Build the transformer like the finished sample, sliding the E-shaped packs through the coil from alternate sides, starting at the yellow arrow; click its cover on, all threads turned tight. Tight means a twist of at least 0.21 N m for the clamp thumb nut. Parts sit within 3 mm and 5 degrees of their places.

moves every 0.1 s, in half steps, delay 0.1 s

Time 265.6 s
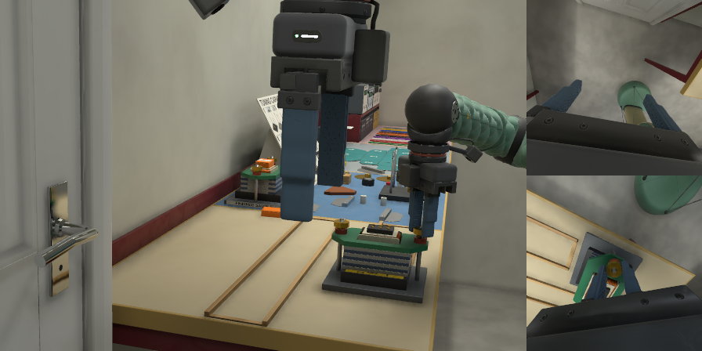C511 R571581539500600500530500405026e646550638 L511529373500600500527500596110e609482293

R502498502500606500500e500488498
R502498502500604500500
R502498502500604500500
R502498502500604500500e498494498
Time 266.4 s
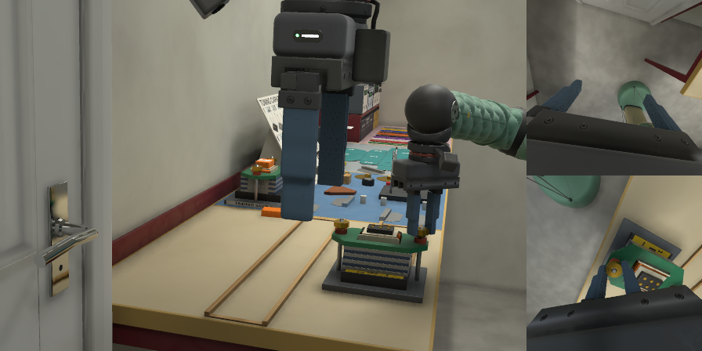C511 R571581539500600500405500468026e648545638 L511529373500600500527500596110e609482293

R500498502500606500500e497488496
R500498502500606500500
R500498502500604500500
R500498502500606500500e500486498
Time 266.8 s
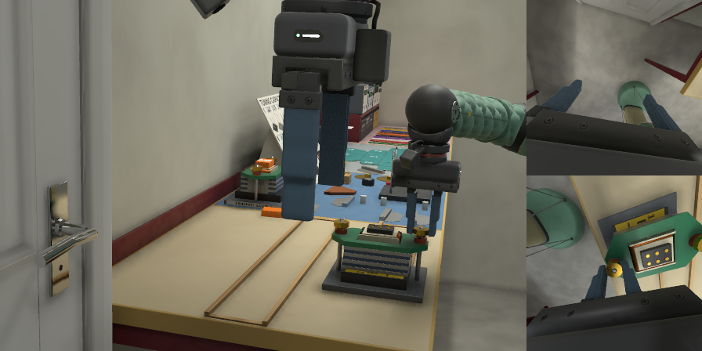C511 R571581539500600499406500535026e649543638 L511529373500600500527500596110e609482293

R500498502500604500500
R500498502500604500500
R500498502500604500500e497488496
R500496502500604500500
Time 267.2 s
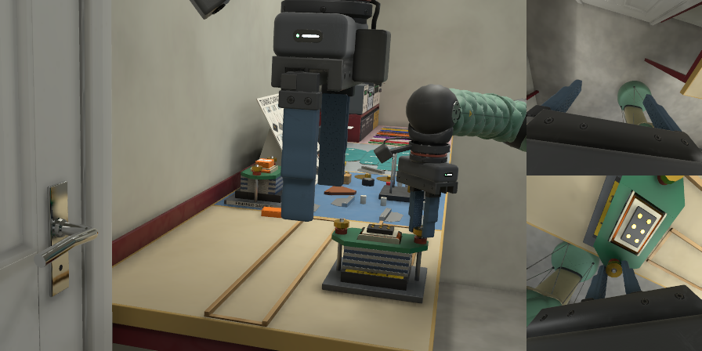C511 R571581539500600500467500594026e650540638 L511529373500600500527500596110e609482293

R500496502500604500500
R500496502500606500500e498488498
R500496502500604500500
R500496502500604500500
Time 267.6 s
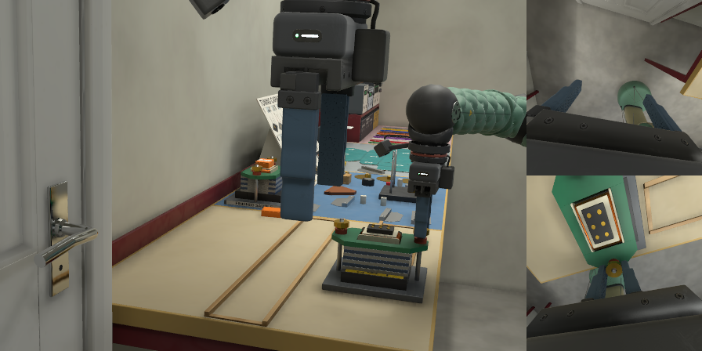C511 R571581539500600500542500591026e650537637 L511529373500600500527500596110e609482293

R500496502500606500500e497486496
R500496502500604500500
R500496502500606500500
R500496502500606500500e497486496
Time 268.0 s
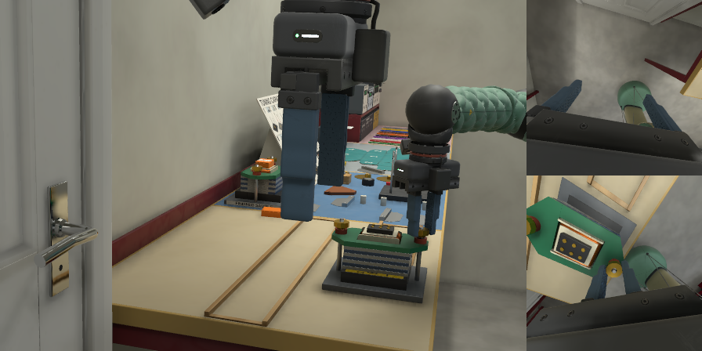C511 R571581539500600500593500536026e651535637 L511529373500600500527500596110e609482293

R501496504500606500500
R501496504500600500500
R501496504500562500500
R500496502500522500500
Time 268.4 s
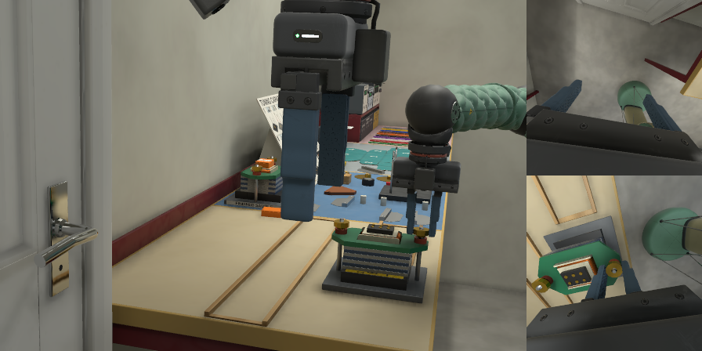C511 R571581539500600500595500470026e651532637 L511529373500600500527500596110e609482293

hold
hold
R501496504500500500510
hold
hold
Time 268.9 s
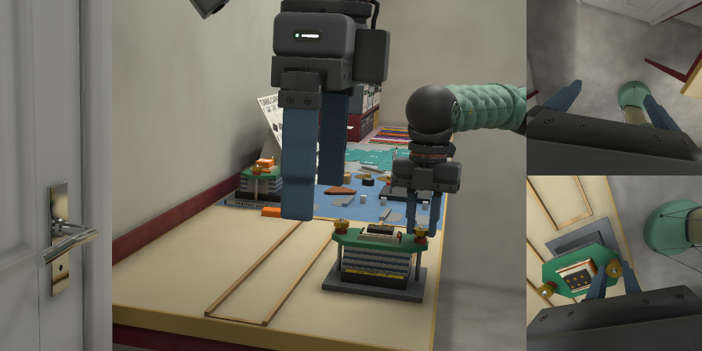C511 R571581539500600500592500461026e652532637 L511529373500600500527500596110e609482293

hold
R504498499
hold
R502500500500492500500
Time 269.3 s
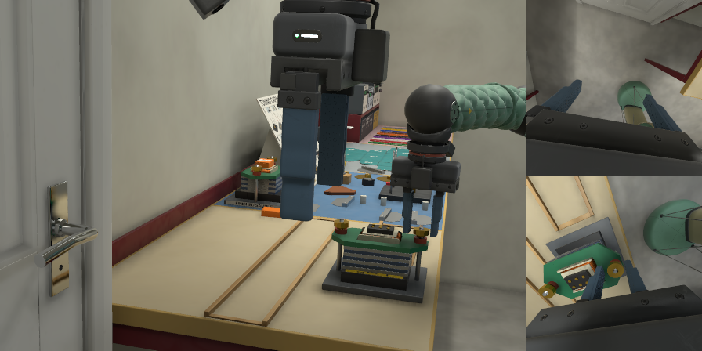C511 R571581540500600500592500461036e652532637 L511529373500600500527500596110e609482293

R502500500500454500500e491500497
R502498500500412500500
R502496502500394502500
R502498502500390502500e494514501
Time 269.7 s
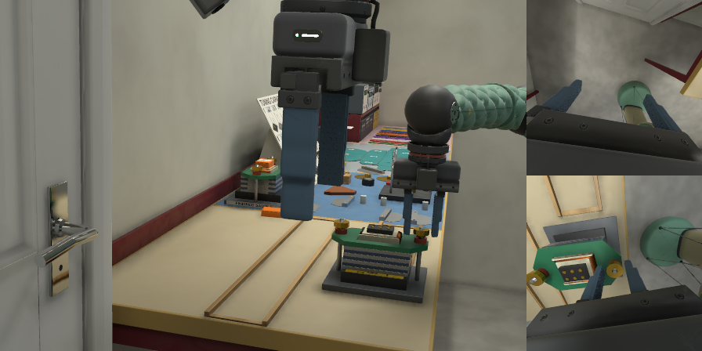C511 R571581539500600500600500493036e651532637 L511529373500600500527500596110e609482293

R502498502500388500500
R502498500500388500500
R502498500500390500500e490518502
R502498500500390500500
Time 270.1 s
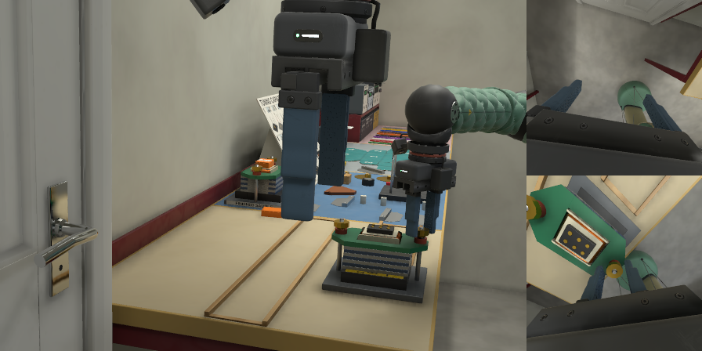C511 R571581540500600500573500568036e651536637 L511529373500600500527500596110e609482293

R504498499500388500500e490514500
R504498499500390500500
R502498502500388500500e494514503
R502498502500388500500
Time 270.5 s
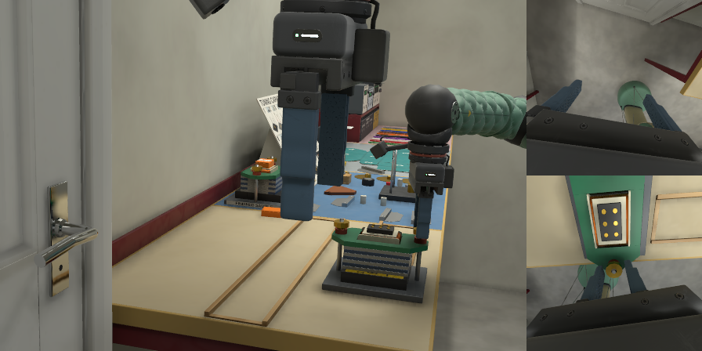C511 R571581539500600500500500600036e650539637 L511529373500600500527500596110e609482293

R502498502500388500500e494510501
R502498500498386500500
R502498500498390500500
R502498500500388500500e490512500
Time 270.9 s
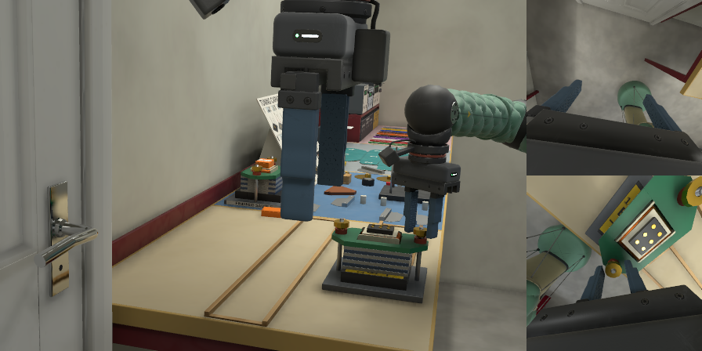C511 R571581540500600500427500568036e649541638 L511529373500600500527500596110e609482293

R502498500500388500500
R502498502500386500500
R502498502500390500500e492516501
R502496502500388500500
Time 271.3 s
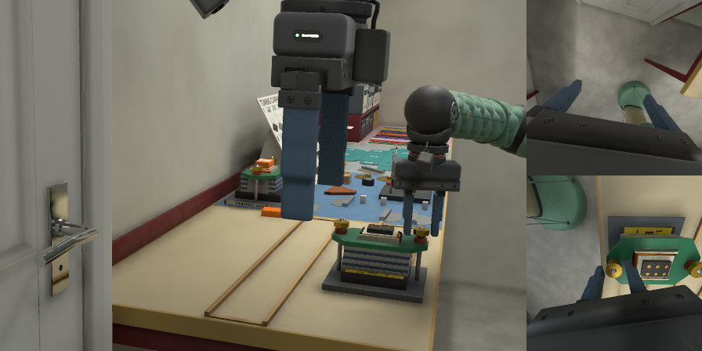C511 R571581539501600500400501493036e648544638 L511529373500600500527500596110e609482293

R502498500500388500500e490514500
R502498500498390500500
R502498502500388500500e492514499
R502498502500388500500
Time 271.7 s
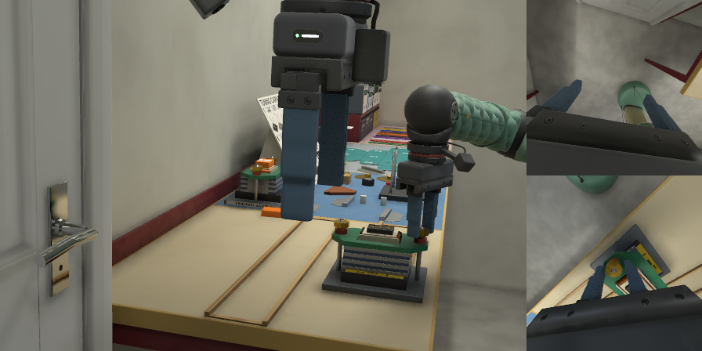C511 R571581539501600500438500422036e647547638 L511529373500600500527500596110e609482293

R502498500500388500500e492510499
R502498500500390500500
R502498500500388500500
R504498501500396500500e494512499
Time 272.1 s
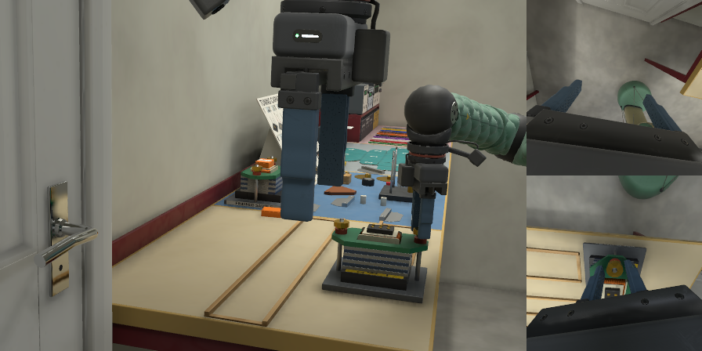C511 R571581540500600500514500401036e646549638 L511529373500600500527500596110e609482293

R504498501500436500500
hold
R502498500500496500500
R500498502500500500463
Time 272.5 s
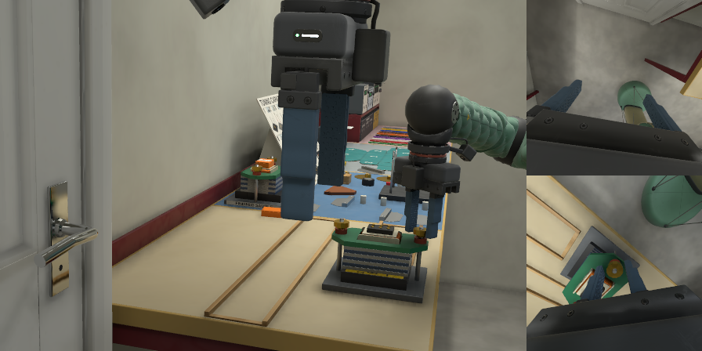C511 R571581539500600501560500420036e646550638 L511529373500600500527500596110e609482293

hold
hold
R502498502
R500498502500508502500
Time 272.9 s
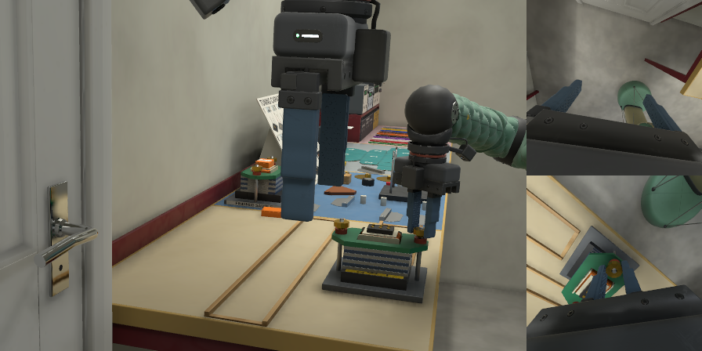C511 R571581539501600500560500420026e646550638 L511529373500600500527500596110e609482293

R500498502500546502500
R500498502500588500500
R502498502500606500500e500488498
R502498502500614500500
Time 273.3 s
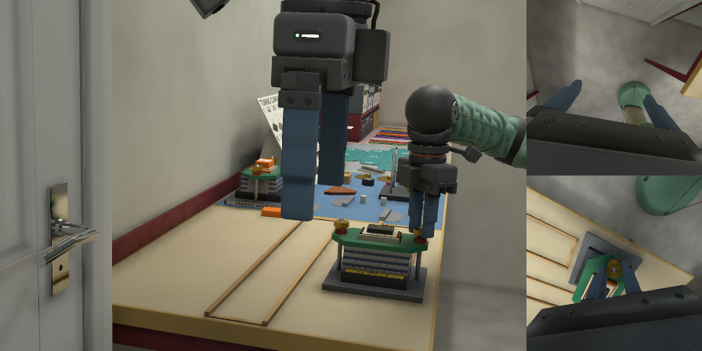C511 R571581539501600500533500406026e646550638 L511529373500600500527500596110e609482293

R502498502500612500500
R502498502500614500500e500488498
R502498502500612500500
R502498502502612500500
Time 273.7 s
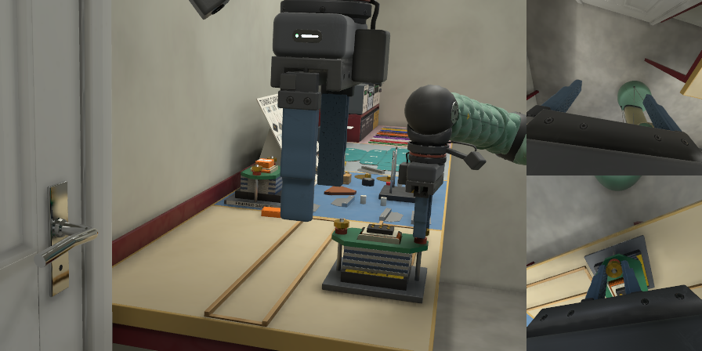C511 R571581539500600500452500412026e647547638 L511529373500600500527500596110e609482293

R500498502502612500500e498490500
R500498502500612500500
R500498502500612500500e500486498
R500496502500612500500
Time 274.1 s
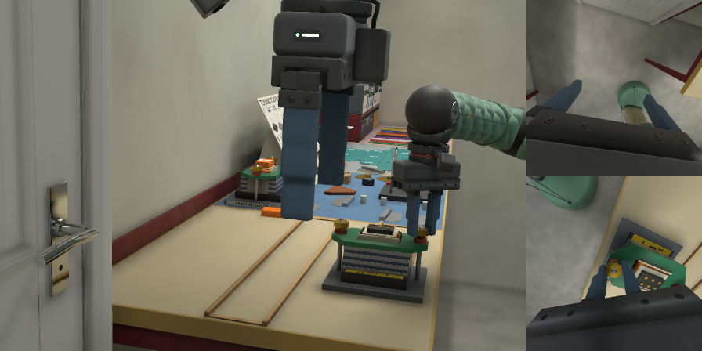C511 R571581539500600500403500475026e648545638 L511529373500600500527500596110e609482293

R500496502500610500500
R500496502500614500500e500486498
R500496502500612500500
R500496502500610500500
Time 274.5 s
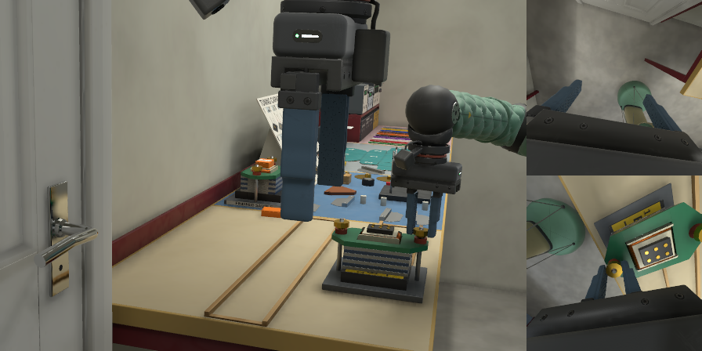C511 R571581539500600499416500554026e649542638 L511529373500600500527500596110e609482293

R500496502500612498500e498488498
R500496502500610498500
R500496502500610500500e497486496
R500496502500612500500
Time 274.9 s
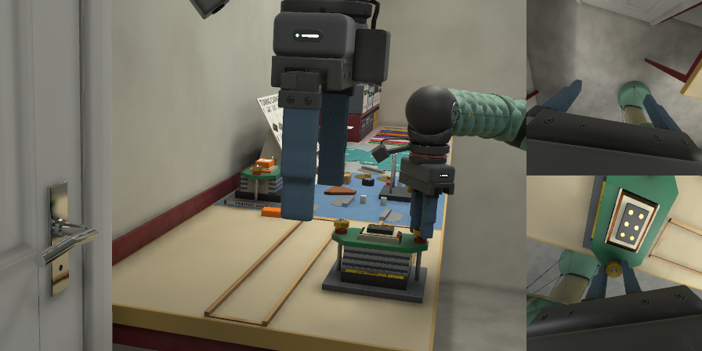C511 R571582539500600500482500598026e650539637 L511529373500600500527500596110e609482293

R500496502500612500500e500486498
R500496502500612500500
R500496502500612500500
R500496502502612500500e498484498
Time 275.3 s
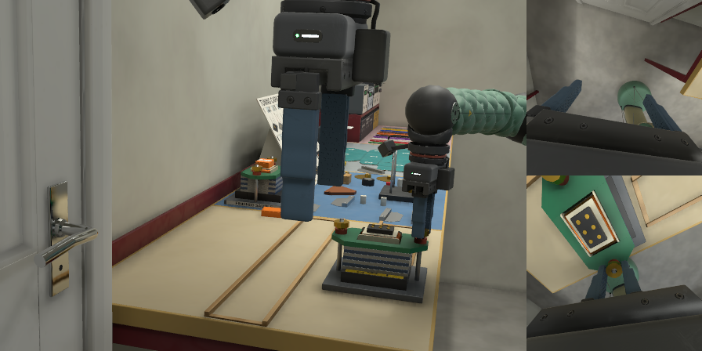C511 R571582539500600500559500581026e650537637 L511529373500600500527500596110e609482293

R500496502502610500500
R500496502502610500500
R500496502502610500500e495482495
R500496502502604500500
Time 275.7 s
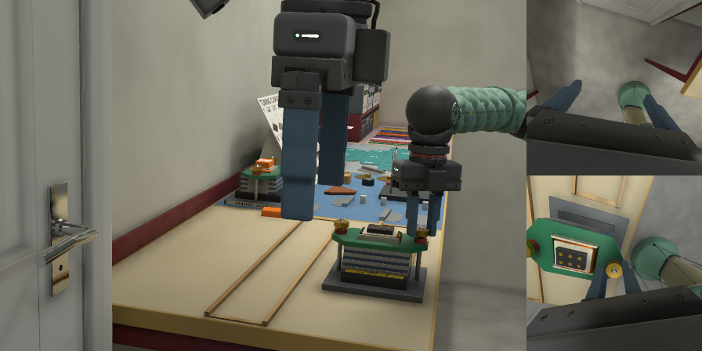C511 R571582539500600500599500511026e651534637 L511529373500600500527500596110e609482293

R500496502500568500500
R500496502500526500500
hold
hold
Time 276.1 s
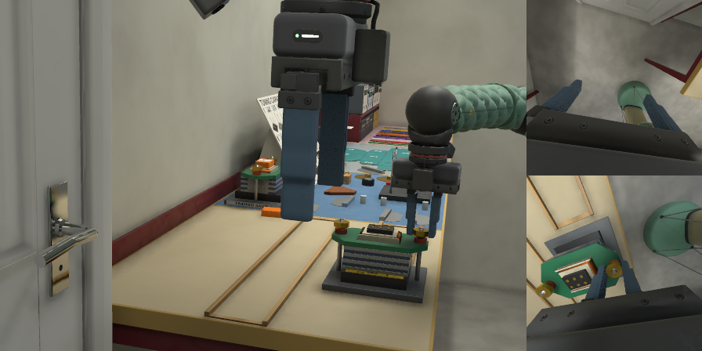C511 R571582539500600500592500462026e652532636 L511529373500600500527500596110e609482293

R500496502500498500510
hold
hold
hold
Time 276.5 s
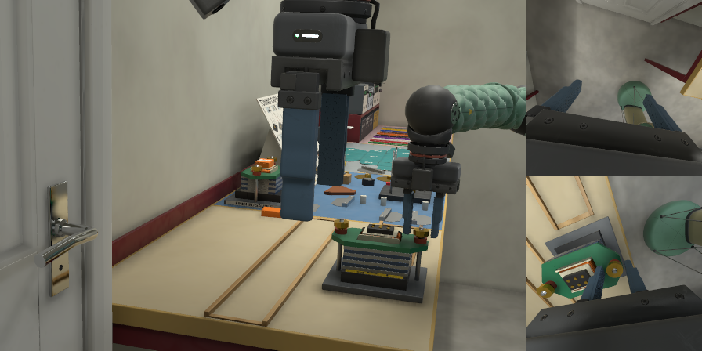C511 R571582539500600500592500462036e652532636 L511529373500600500527500596110e609482293

hold
hold
R502498502500492500500
R502500502500454500500
R502500502500414500500e492510499
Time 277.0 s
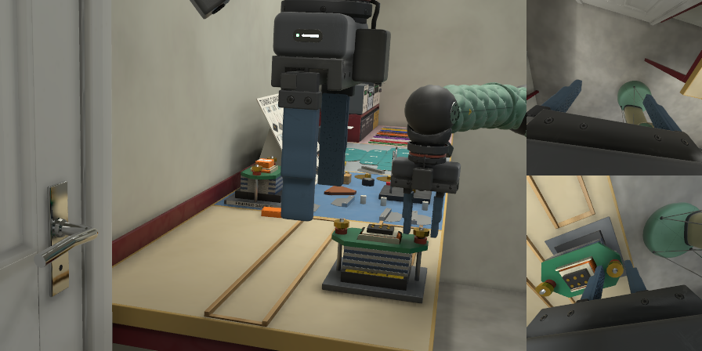C511 R571581540500600500595500467036e651532636 L511529373500600500527500596110e609482293

R502498500500392500500
R502498500500388502500
R504498499500390502500e492516501
R504498501500390500500
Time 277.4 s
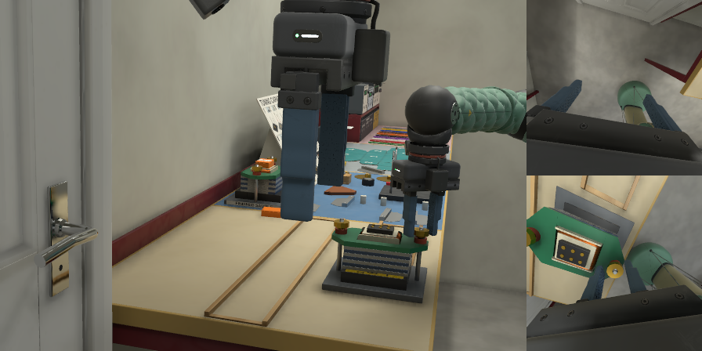C511 R571582540499600500590500544036e651535637 L511529373500600500527500596110e609482293

R502498500500390500500e492512501
R502498500500388500500
R502498500500390500500
R502498502500390500500e492512499
